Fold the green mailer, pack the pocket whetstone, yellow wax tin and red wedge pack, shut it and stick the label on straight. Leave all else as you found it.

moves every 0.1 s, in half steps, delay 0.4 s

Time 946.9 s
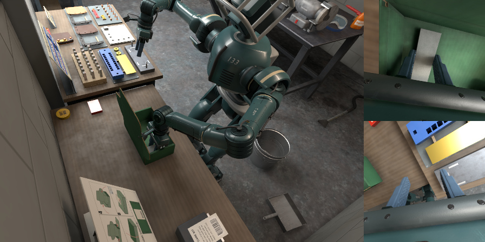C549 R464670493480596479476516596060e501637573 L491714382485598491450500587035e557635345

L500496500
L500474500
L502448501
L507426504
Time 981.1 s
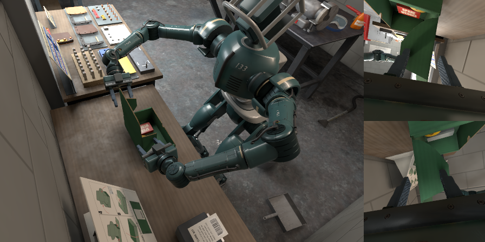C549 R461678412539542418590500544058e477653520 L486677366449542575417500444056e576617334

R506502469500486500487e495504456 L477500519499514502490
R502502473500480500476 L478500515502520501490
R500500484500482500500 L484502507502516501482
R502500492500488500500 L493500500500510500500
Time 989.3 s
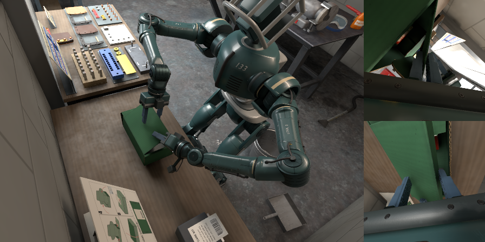C549 R489688400492596472585522549055e475630489 L492687384428531562451414486009e594635325

R507506504497502505500e500494504
R509506505498500503500e500494504
L503508502
hold
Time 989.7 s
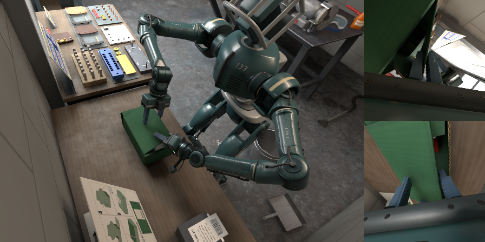C549 R490690401489595469583526549054e475631490 L493689384425527560459409490009e596640324

R503502499500500500500
hold
hold
R502494504500500500509
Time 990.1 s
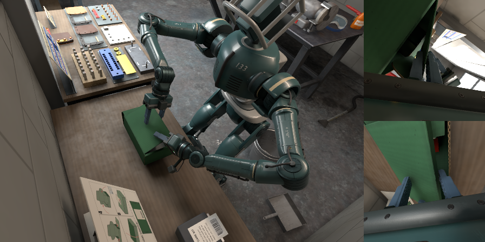C549 R491691402486594468583529548054e475630490 L494689385426527562459409490009e596640324

R503484506
R505460512
R507440520
R502426536502496501500
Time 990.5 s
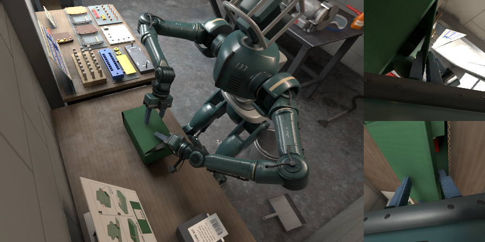C549 R491691401485593468583529547054e475630490 L494689385426527562459409490009e596640324

R494428550504492500500
R480446562508482502500
R469470570510470506500
R460480578512464507500
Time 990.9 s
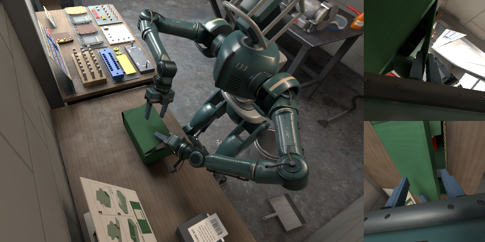C549 R493683404485593467583530547063e475626493 L494689385426527562459409490009e596640324

R456484581514464508500 L502506501498500496500
R455486578514466508500e513500570 L498496499505502487500
R460492569514466508500e514500561 L492486498511502476500
R468498551515466511500 L489480496514502471500
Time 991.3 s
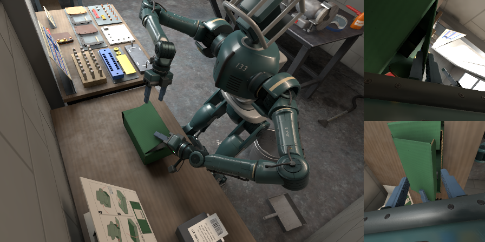C549 R489672417487595470575529559063e476622506 L494689385426527562459409490009e596640324

R475504532513464514497 L488480493515500470500
R481504517512466516500 L486482492515498470500
R485506514510466515500 L486482492515500470500
R487506511509466517500 L484484491514500471500
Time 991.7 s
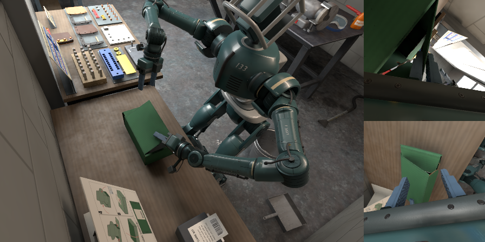C549 R480669433489596475555527579063e478622521 L493688384429531564450414486008e593634325

R486508508509466517496 L484484491514500471500
R487510506509468517500 L483486490515500470500e468470523
R487510506509468517500 L483486490517500471500e472488516
R488510505509466517500 L484488488517498471500e473496515
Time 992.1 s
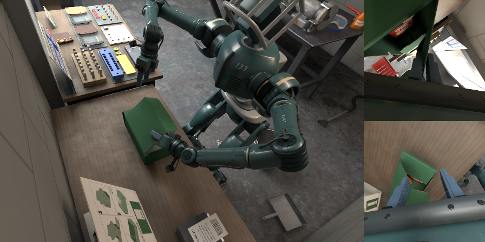C549 R476670438484597480530524592060e479623524 L490684383437538568432430476008e584619330

R487510502510466515497 L481490489517498471500e470498515
R487510502511466518500 L479490488517500471500e468504516
R487510502509468517500 L479492488517500471500e466510515
R489510503509468517500 L481494489517500471500e466514515
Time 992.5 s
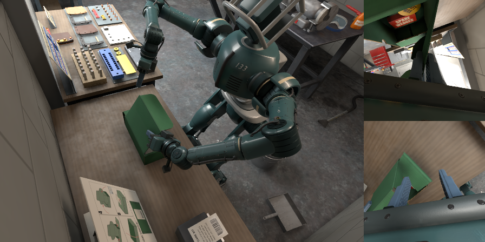C549 R473672440477596481503520598056e479624525 L487680381447543573418451470008e577613335

R489508503509466517497 L481494489517500471500e463518516
R489510503509466517500 L479496488517500471500e462522518
R489510503510470515500 L479498488516498472500
R492506502507480508500 L486500492511498481500
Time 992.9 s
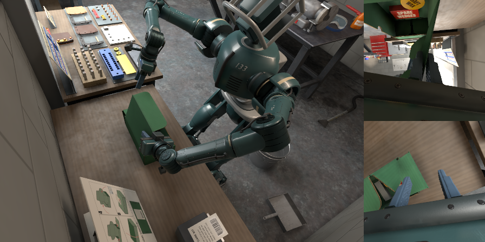C549 R470674440470594481477512596053e479625526 L483678378456544578410474465008e570614339

R497502501
hold
hold
hold
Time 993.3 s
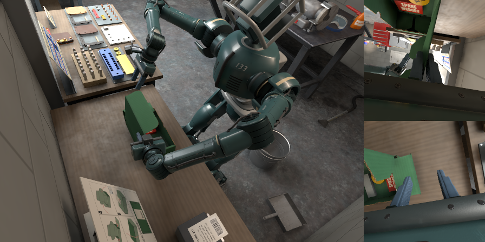C549 R468676441465591479455503589050e480625527 L479677376465543583407496463008e562618342

hold
R534514480501502498500 L502500501
R567528460502504497500 L503500502
R578532445503504495500e481490417 L505500503
R573532441503504495506 L505500503
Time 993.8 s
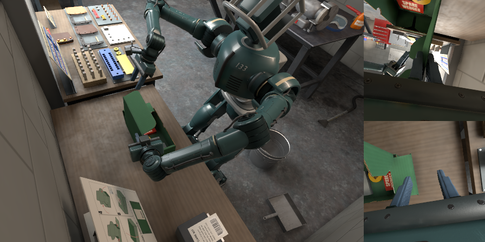C549 R467676441464591479450500587050e480626528 L478677375467542584407502463008e561619343

R564530433503504495500
R553530424501502494513
R543526417500500496500
R536526417500498496503
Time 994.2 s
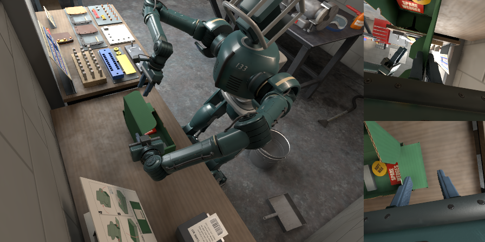C549 R478681434465592481452500588050e477625517 L478677376466542584407501462008e561618343

R524536431
R510548450501500498500
R495556472
R487556486
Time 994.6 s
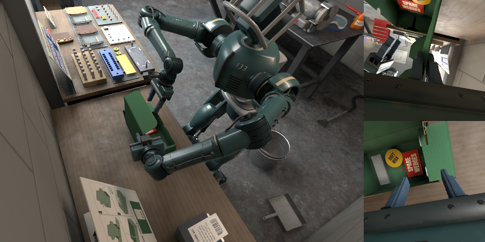C549 R489686421468593483454500589063e475626495 L479677376466542584407502462008e562618342

R490536494
R496512500
hold
hold
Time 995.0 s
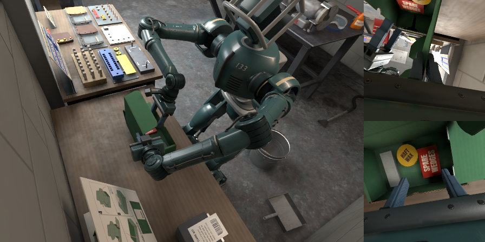C549 R493696407470594485454500589066e476631482 L479677376466542584407502462008e562618342

hold
hold
R500500500
L501500503
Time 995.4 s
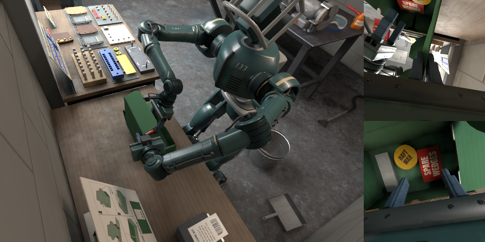C549 R491701406470594484453500588066e476634482 L479677376466542584407502462008e562618342

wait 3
R496518507498502499497
R492534514498504499500
R490542517498504499496
R493540512498504499500
R493540508
R495536501
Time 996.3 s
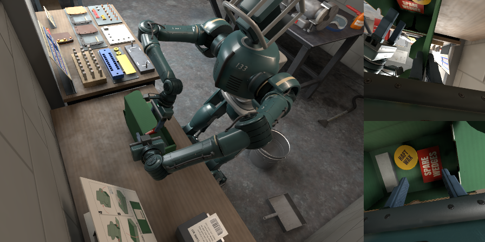C549 R491701406470594484453500588066e476635482 L479677376467542584407502462008e562618342

R497522501
hold
hold
R500500500500500500496
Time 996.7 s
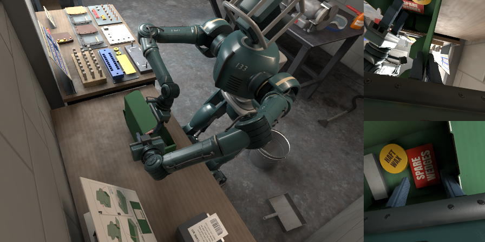C549 R489711410470594484456502590062e475639485 L479677376467542584407502462008e562618342

hold
R500500500500500500496
hold
R500500500500500500496
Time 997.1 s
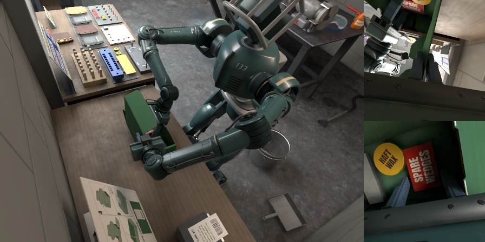C549 R489714410470594484456502590062e475641484 L479677376467542584407502462008e562618342

hold
R500500500500500500496
hold
R500500500500500500496
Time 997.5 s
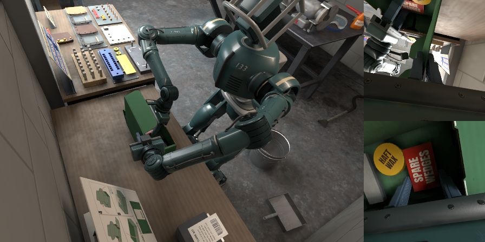C549 R489714410470594484456502590055e475641484 L479677376467542584407502462008e562618342

hold
R500500500500500500505
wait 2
R503476502
R505448503
R507422504e499450509
R509412508
R509412521
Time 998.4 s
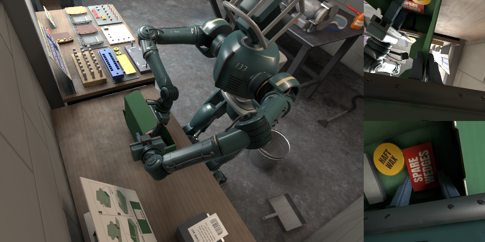C549 R489714410470594484456502590051e475641484 L479677376467542584407502462008e562618342

R508426539
R503452566
R497478590
R486496600
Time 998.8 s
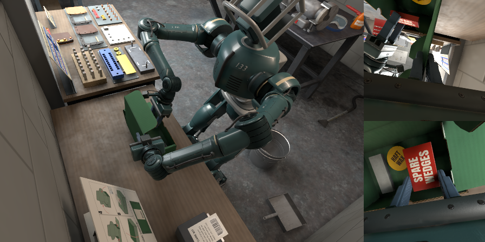C549 R490699411470594484456502590051e475632486 L479677376467542584407502462008e562618342

R477500600502498501500
R465504597502496501500
R457508595502496501500
R456518592
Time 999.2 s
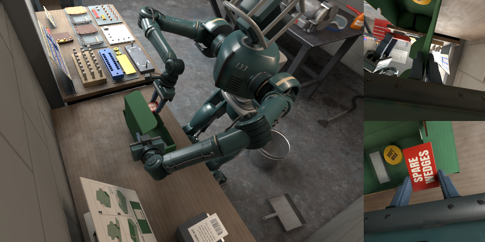C549 R491688424470594483456502590051e475626500 L479677376467542584407502462008e562618342

R461532584503496502500
R470556561e530524568
R482576536
R491582516
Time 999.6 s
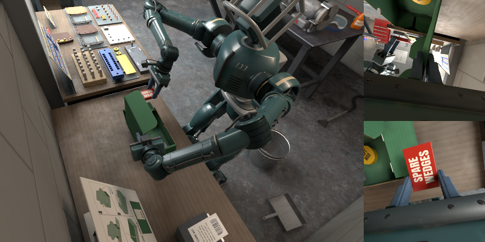C549 R484689445470594483454501589051e478629526 L479677376467542584407502463008e562618342

R496576507
R499562502
R500548500
R501526498
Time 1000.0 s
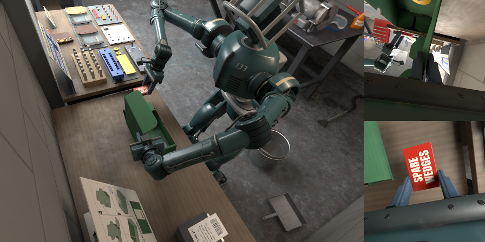C549 R478700458470594483452500588051e485635541 L479677376467542584407502462008e562618342

hold
hold
R500500500501500498511
hold
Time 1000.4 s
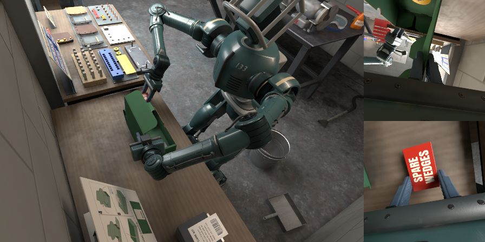C549 R477713459470594484453500588051e484641540 L479677376467542584407502462008e562618342

R500500500
hold
R500496500
R500472500
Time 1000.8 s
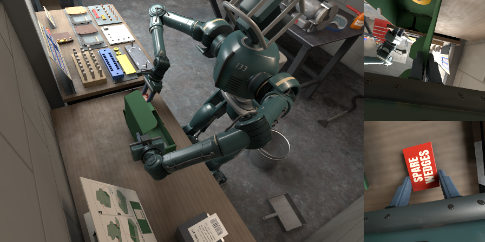C549 R478715459470594483453500588057e484641539 L479677376467542584407502462008e562618343

R498448496
R494438487491500499500
R488440477483502497500
R482448462474502497500
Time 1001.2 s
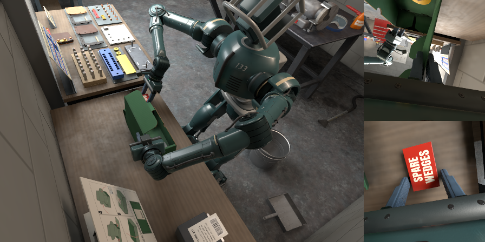C549 R478714459470594484453500588062e484641539 L479677376467542584407502462008e562618342

R477458448468502495500e506490510
R478474439466502494500
R479486432465502493500
R484502428467502493500
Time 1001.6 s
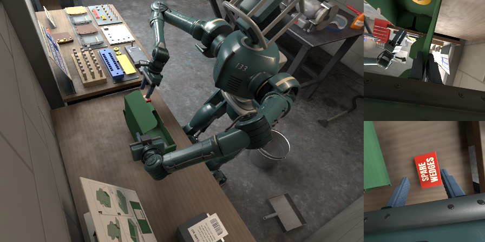C549 R476701455471593476453508588062e485637542 L479677376467542584407502462008e562618342

R484508431469502494500
R491506456481502496500
R497502485
R499500497497500501500
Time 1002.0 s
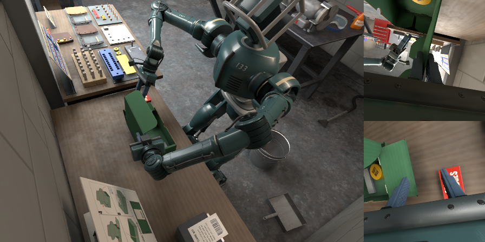C549 R471696442475585454456532584062e485637542 L479677376467542584407502462008e562618342

hold
hold
R507510488495502504500
R515516474492504507497
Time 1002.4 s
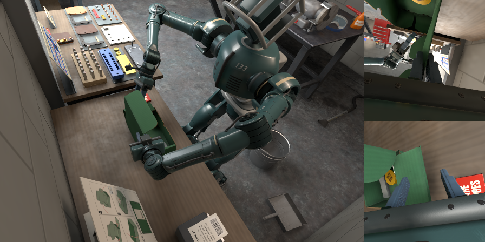C549 R470697434476580445458542580062e483640538 L479677376467542584407502462008e562618342

R520510465493504508500
R519500463499504509500
R519498463504502509500
R519500463508502507500e477496443
